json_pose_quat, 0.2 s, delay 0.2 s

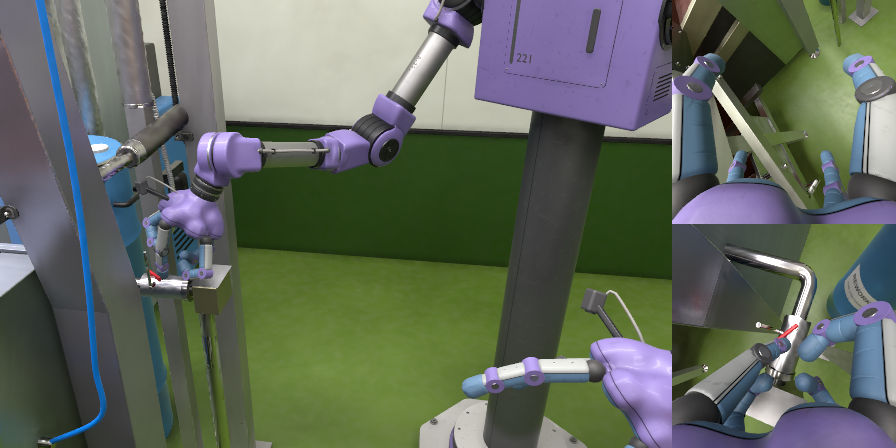R 751 -431 829, 48 -20 -85, -87 -21 -44, 14, tips 0 1 178, 34 0 132, 0 35 132, -34 0 132. L 679 330 897, 45 -58 -68, -78 -62 1, 195, tips 0 110 179, 110 0 179, 0 -110 179, -110 0 179. Camera 1165 512 1413, -62 -65 -44, -73 69 0
{"right": {"position": [0.751, -0.431, 0.829], "rotation": [0.080, -0.735, 0.621, -0.259], "gripper": 0.014, "thumb": [0.000, 0.001, 0.178], "index": [0.034, 0.000, 0.132], "middle": [0.000, 0.035, 0.132], "ring": [-0.034, 0.000, 0.132]}, "left": {"position": [0.679, 0.330, 0.897], "rotation": [0.177, 0.827, -0.395, 0.359], "gripper": 0.195, "thumb": [0.000, 0.110, 0.179], "index": [0.110, 0.000, 0.179], "middle": [0.000, -0.110, 0.179], "ring": [-0.110, 0.000, 0.179]}}

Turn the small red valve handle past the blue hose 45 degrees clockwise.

{"right": {"position": [0.756, -0.429, 0.829], "rotation": [0.082, -0.735, 0.621, -0.259], "gripper": 0.024, "thumb": [0.000, -0.008, 0.183], "index": [0.035, 0.000, 0.132], "middle": [0.000, 0.034, 0.132]}, "left": {"position": [0.680, 0.330, 0.897]}}
